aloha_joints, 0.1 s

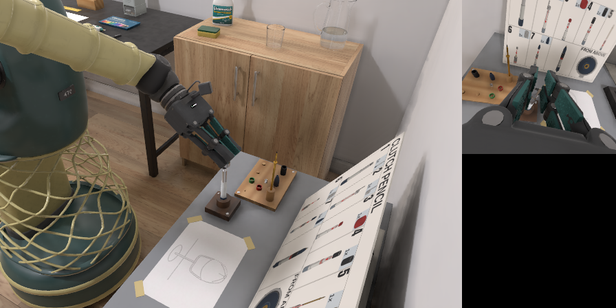R joints 138 30 43 126 -129 -64 -64, 762 -118 168, 83 -13 -54, -16 -99 0, 16. Torso joints 458. Base. Camera 997 -677 642, -29 73 -62, 91 40 4
[2.403, 0.517, 0.758, 2.194, -2.254, -1.119, -1.119, 0.14, 0.458, 0.000, 0.000, 0.000]

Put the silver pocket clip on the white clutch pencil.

[2.396, 0.516, 0.752, 2.201, -2.266, -1.127, -1.103, 0.00, 0.458, 0.000, 0.000, 0.000]
